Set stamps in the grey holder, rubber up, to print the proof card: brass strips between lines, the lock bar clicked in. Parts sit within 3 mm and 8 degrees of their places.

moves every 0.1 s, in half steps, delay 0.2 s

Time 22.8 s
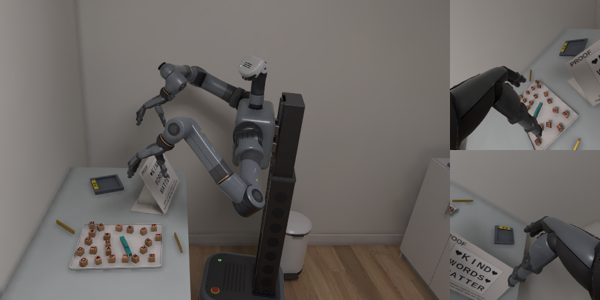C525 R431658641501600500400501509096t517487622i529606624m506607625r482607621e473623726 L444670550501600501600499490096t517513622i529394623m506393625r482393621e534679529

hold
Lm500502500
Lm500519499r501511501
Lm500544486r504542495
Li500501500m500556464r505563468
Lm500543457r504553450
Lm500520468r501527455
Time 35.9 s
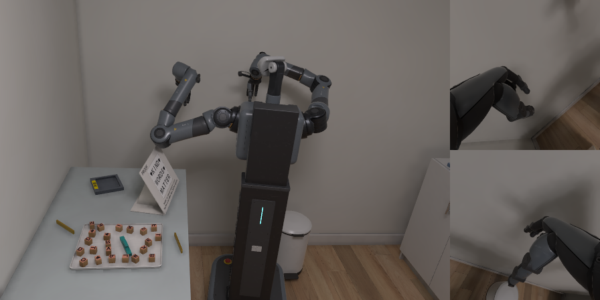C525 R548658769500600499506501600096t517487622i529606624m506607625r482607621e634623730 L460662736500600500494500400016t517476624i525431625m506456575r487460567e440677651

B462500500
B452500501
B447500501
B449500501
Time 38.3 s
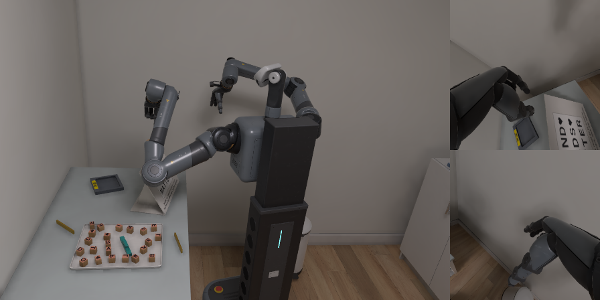C525 R502659713500600499468501595096t517487622i529606623m506607625r482607621e596623708 L432661649500600500532500405016t517476624i525431625m506456575r487460567e446677563

hold
hold
E508499
E532497
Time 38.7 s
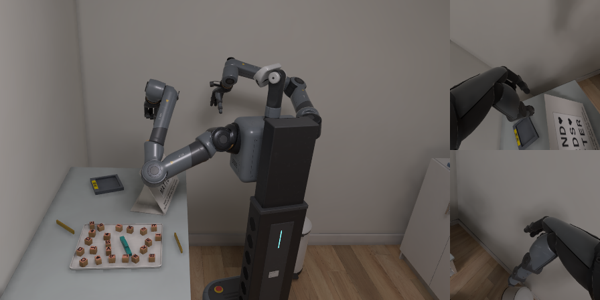C525 R502658713500600499468501595096t517487622i529606623m506607625r482607621e597623708 L432662649500600500532500405016t517476624i525431625m506456575r487460567e446677563

E565495
E598492
E619490
E624490
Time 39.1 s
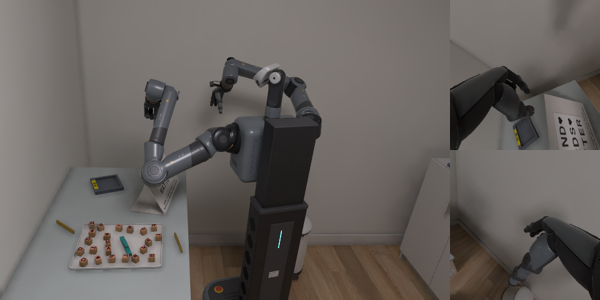C525 R502658712500600499468501595096t517487622i529606623m506607625r482607621e597623708 L432662648500600500532500405016t517476624i525431625m506456575r487460567e446677562

E610491
E581493
hold
hold
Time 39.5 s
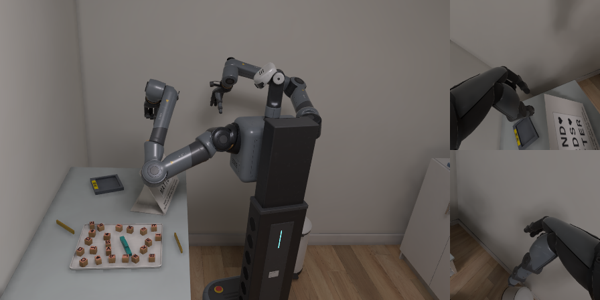C525 R502658712500600499468501595096t517487622i529606623m506607625r482607621e597623708 L432662648500600500532500405016t517476624i525431625m506456575r487460567e446677562

hold
hold
hold
hold
hold
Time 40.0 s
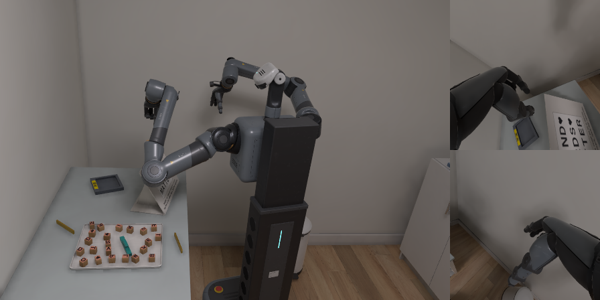C525 R502658712500600499468501595096t517487622i529606623m506607625r482607621e597623708 L432662648500600500532500405016t517476624i525431625m506456575r487460567e446677562

hold
L500500502
L499500506504500499500
L499500512506500499500
L498500518508498497500e500498500
L497498524511498495500e500496496
L497498528513498496500e500500500
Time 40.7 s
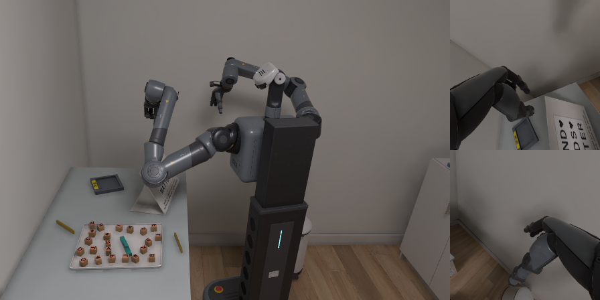C525 R502658712500600499468501595096t517487622i529606623m506607625r482607621e597623708 L432662651501600504532503405016t517476624i525431625m506456575r487460567e446677563

L496498532517498494500e502502498
L494498535519498494500e504504497
L493498539521496493500e504504499
L493496543523496493500e502504500
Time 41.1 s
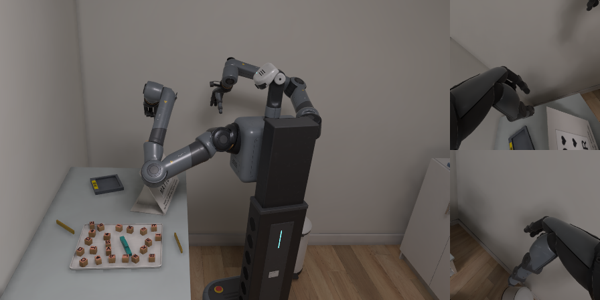C525 R502658712500600499468501595096t517487622i529606623m506607625r482607621e597623708 L431661658505599515534512407016t517476624i525431625m506456575r487460567e446677562

L492496545525496491500e502502498
L492494547528496489500e504504497
L490492549530496490500e504506497
L488492549531496490500e504506497
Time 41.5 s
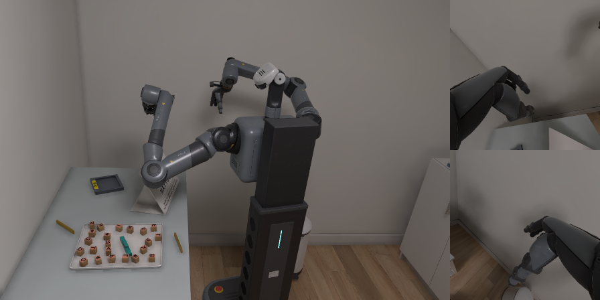C525 R502658712500600499468501595096t517487622i529606623m506607625r482607621e597623708 L429660669512594532538526411016t517476624i525431625m506456575r487460567e446678562

L488490549533496490500e507508495
L486488547536496488500e507508495
L486488545538496489500e507508495
L487488543538496487500e507508495
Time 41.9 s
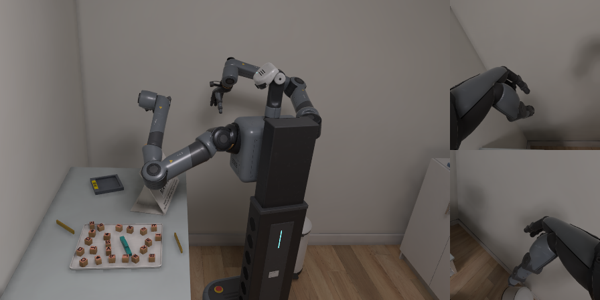C525 R502658712500600499468501595096t517487622i529606623m506607625r482607621e597623708 L427657680517582554543543421016t517476624i525431625m506456575r487460567e447678561

L487488539540498487500e507506495
L486488533542498487500e506504497
L489488527542498487500e509510493
L489488521542500487500e507506495
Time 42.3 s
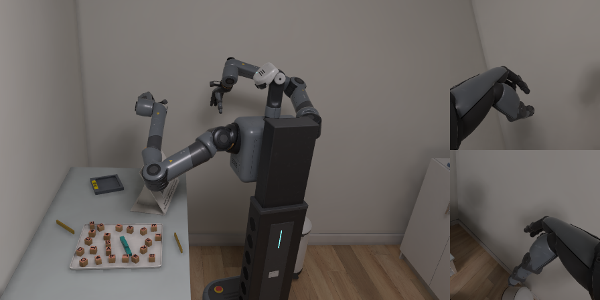C525 R502658712500600499468501595096t517487622i529606623m506607625r482607621e597623708 L423653690524558578551561439016t517476624i525431625m506456575r487460567e448679560

L492490513544502487500e506506497
L495492505544504487500e509510495
L499494496544506489500e509508495
L501496488545506492500e509510495
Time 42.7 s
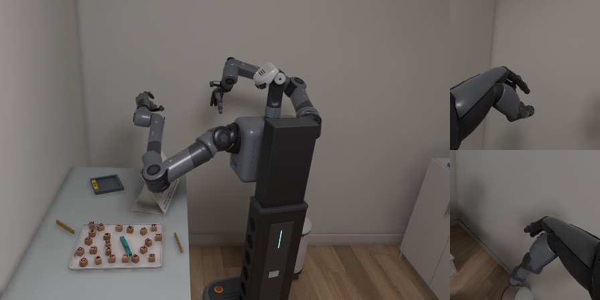C525 R502658712500600499468501595096t517487622i529606623m506607625r482607621e597623708 L422650693529529591556572459016t517476624i525431625m506456575r487460567e449680559

L506500483544506501500e504506499
L508500483543502524500e498500504
L513502494539492561500e484490516
L515504508532478597500e470480529
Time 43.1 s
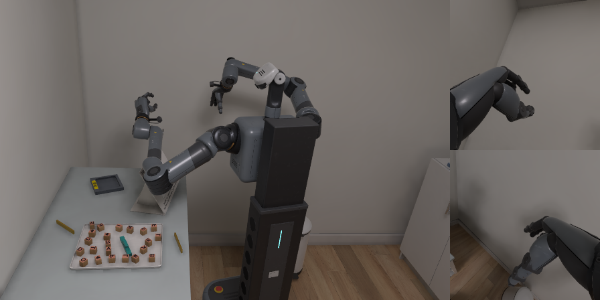C525 R502658712500600499468501595096t517487622i529606623m506607625r482607621e597623708 L423649690530503595546587483016t517476624i525431625m506456575r487460567e450681559

L516504520528468614500e464470534
L517504524530466619500e465470536
L519504523532468619500e467468536
L520506519536470617500e470464535
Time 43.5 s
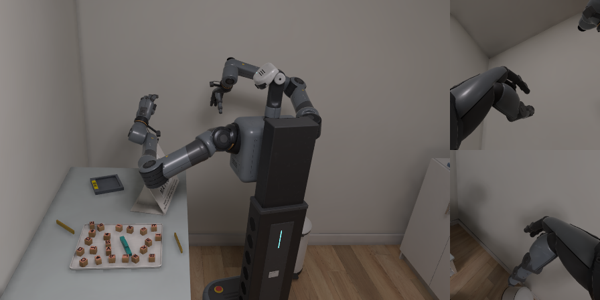C525 R502658712500600499468501595096t517487622i529606623m506607625r482607621e597623708 L426650694506496600467594506016t517476624i525431625m506456575r487460567e444677565

L521506513540476616500e472462535
L523510507543484612500e473460535
L526516501545490608500e476458533
L529522495547500607500e478454534
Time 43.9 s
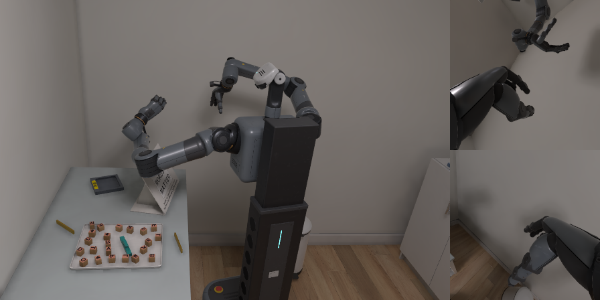C525 R502658712500600499468501595096t517487622i529606623m506607625r482607621e597623708 L430651696503472596411544515016t517476624i525431625m506456575r487460567e438669572

L535538490545514608500e477446539
L546562488522534597500e478430546
L546578486479540568500e483418540
L532580484445530540500e490420535
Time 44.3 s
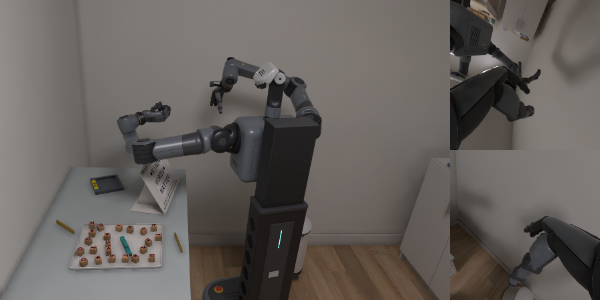C525 R502658712500600499468501595096t517487622i529606623m506607625r482607621e597623708 L439659693540460582410465527016t517476624i525431625m506456575r487460567e434658580

L515578474426516525500e499422524
L497566459423506523500e504424519
L477558445425498523500e511428507
L462546433429490523500e514434502
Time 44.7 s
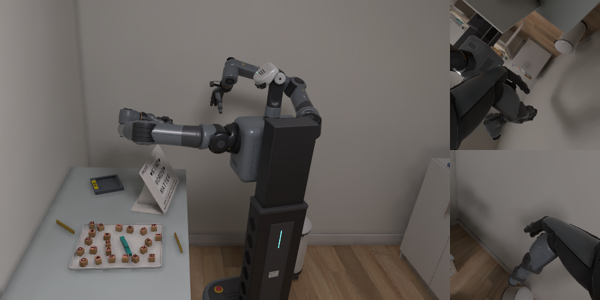C525 R502659713500600499468501595096t517487622i529606623m506607625r482607621e597623708 L444678688557511581425467557016t517476624i525431625m506456575r487460567e433641585

L451538421431484522500
L444528414435478522500e522444489
L441516408439474521500e524448483
L440504402445470517500e527454477
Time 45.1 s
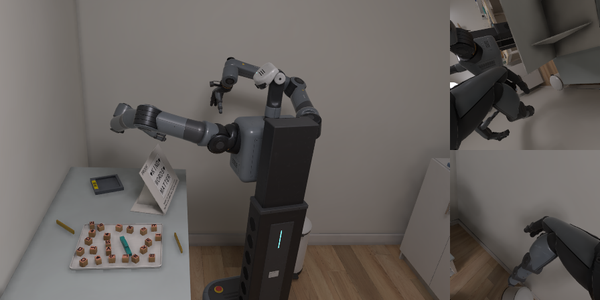C525 R502658712500600499468501595096t517487622i529606623m506607625r482607621e597623708 L433688671543559569422485561016t517476624i525431625m506456575r487460567e437627584

L444500396448468516500e529458473
L448494397452466514500e530464471
L454490398456466513500e530470471
L462490399461466509500e530476469
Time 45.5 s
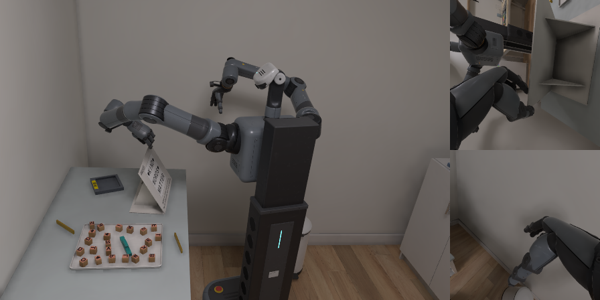C525 R502658712500600499468501595096t517487622i529606623m506607625r482607621e597623708 L420689648520585548410496544016t517476624i526431625m506456575r487460567e444618579

L468488401465466508500e530480469
L476488404467466506500i500500499e528484469
L483490411471466504500e526488471
L488492418475470503500e526490473
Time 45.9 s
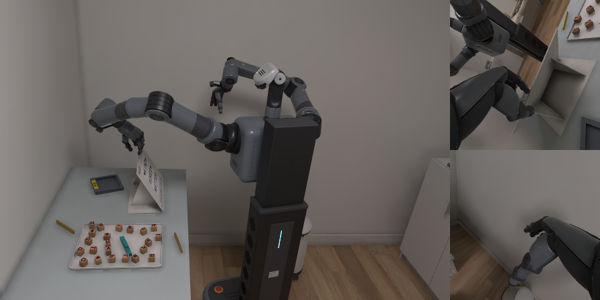C525 R502658712500600499468501595096t517487622i529606623m506607625r482607621e597623708 L412687626505596526402500520017t517476624i526431625m506456575r487460567e450613572

L493492425478472501500e523492475
L498494431480474500500i500500501e521496476
L501496442484478500500e519498480
L502496450486480500500e518498482
